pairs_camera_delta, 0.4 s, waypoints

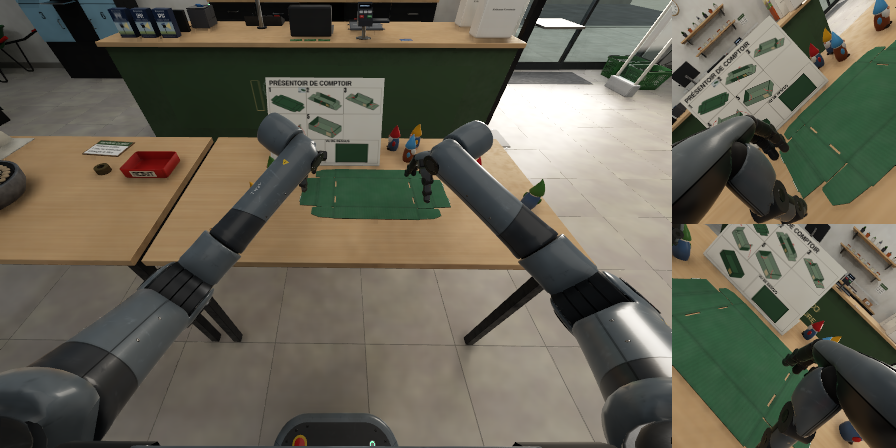R 240 -115 737, 1 66 75, -19 -74 65, 96, tips 17 -13 122, 29 106 123, 6 107 125, -18 107 121. L -83 -134 732, 0 64 77, -16 76 -63, 63, tips 17 -7 124, 27 -86 125, 6 -86 125, -16 -86 121. Base. Head 0 48. Camera 1343, 0 -67 -74

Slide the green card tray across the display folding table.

R: position x=+0 y=+0 z=+0 thumb thumb_x=+0 thumb_y=+0 thumb_z=+0 index index_x=+0 index_y=+0 index_z=+0 ring ring_x=+0 ring_y=+0 ring_z=+0 | L: position x=+91 y=+15 z=+10 rotation rx=-1.9 ry=+2.7 rz=+3.0 grip=-1 thumb thumb_x=+0 thumb_y=+0 thumb_z=+0 index index_x=+0 index_y=-1 index_z=+0 middle middle_x=+0 middle_y=+0 middle_z=+0 ring ring_x=+0 ring_y=-1 ring_z=+0 | base forward=+0 left=+0 turn_left=+0.0
